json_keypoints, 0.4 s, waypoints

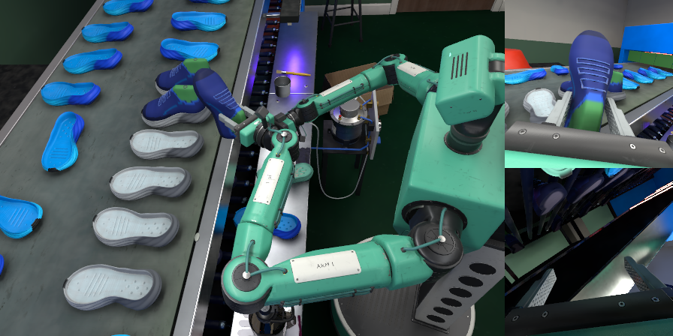R 655 -163 883, 60 79 -9, -73 59 35, 110. L 648 23 1185, 93 -37 -1, -37 -92 -10, 54. Base. Camera 214 690 1920, 32 -53 -78, -92 -39 -11
{"right": {"points": [582.9, -258.7, 894.2, 702.3, -201.9, 860.4, 607.9, -125.0, 905.9]}, "left": {"points": [536.3, 67.6, 1186.3, 634.3, -10.7, 1181.3, 661.4, 57.2, 1188.4]}, "base": [0.0, 0.0, 0.000]}

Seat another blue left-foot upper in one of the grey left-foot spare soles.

{"right": {"points": [586.5, -140.3, 849.1, 715.1, -142.4, 803.5, 657.2, -27.2, 820.1]}, "left": {"points": [608.4, 119.8, 1254.2, 719.1, 70.5, 1227.4, 721.8, 129.8, 1204.8]}, "base": [0.0, -0.1, 0.000]}
